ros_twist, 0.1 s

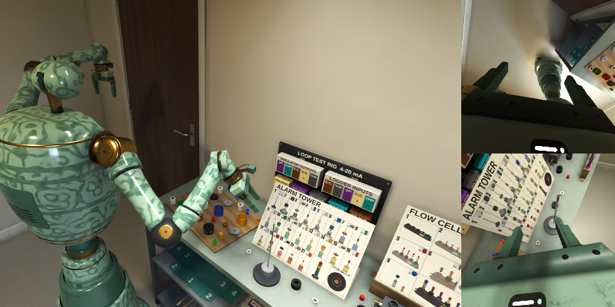R 241 -681 311, 18 -64 -74, -96 -28 1, 64. L 518 287 507, 0 0 -100, 0 -100 0, 110. Base. Camera -561 -900 943, 82 34 -46, 40 -91 4

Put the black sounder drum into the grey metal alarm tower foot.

right_twist: {linear: {x: 0.053, y: 0.186, z: -0.147}, angular: {x: -0.03, y: 0.01, z: 0.03}}
right_gripper: {position: 0.064}
left_twist: {linear: {x: 0.000, y: 0.000, z: 0.000}, angular: {x: 0.00, y: 0.00, z: 0.00}}
left_gripper: {position: 0.110}
cmd_vel: {linear: {x: 0.000, y: 0.000}, angular: {z: 0.00}}
